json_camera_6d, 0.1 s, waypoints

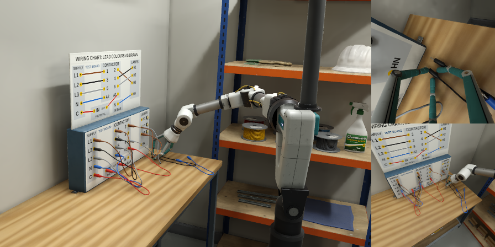R -166 181 1986, -55 71 43, 71 67 -19, 25, tips 0 -20 200, 17 8 199, -16 8 199. Base. Camera 1525, 5 -97 -24
{"arm": {"position": [-0.166, 0.181, 1.986], "rotation": [0.430, -0.200, 0.881, 0.713, 0.674, -0.195], "gripper": 0.025, "thumb": [0.000, -0.020, 0.200], "index": [0.017, 0.008, 0.199], "middle": [-0.016, 0.008, 0.199]}, "base": [0.000, 0.000, 0.000]}

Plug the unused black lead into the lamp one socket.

{"arm": {"position": [-0.166, 0.184, 1.987], "rotation": [0.431, -0.201, 0.880, 0.712, 0.675, -0.194], "gripper": 0.011, "thumb": [0.000, -0.020, 0.200], "index": [-0.007, -0.004, 0.189], "middle": [0.007, -0.004, 0.189]}, "base": [0.000, 0.000, 0.000]}
